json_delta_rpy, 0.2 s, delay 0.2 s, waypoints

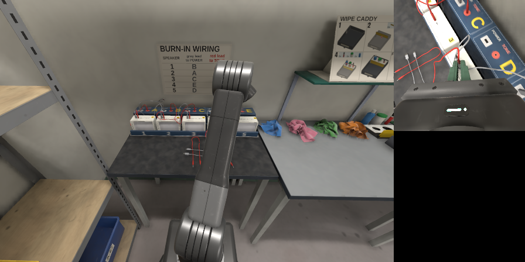R 692 -83 144, 24 57 -79, 92 -39 0, 6. Base. Head 3 38. Camera -82 4 623, 79 4 -62, 5 -100 0

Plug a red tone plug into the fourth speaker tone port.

{"arm": {"position": {"x": -0.3, "y": -0.5, "z": -14.6}, "rotation": {"roll": -0.7, "pitch": 0.1, "yaw": 0.0}, "grip": 0.00}, "base": {"forward": 0.0, "left": 0.1, "turn_left": 0.0}}
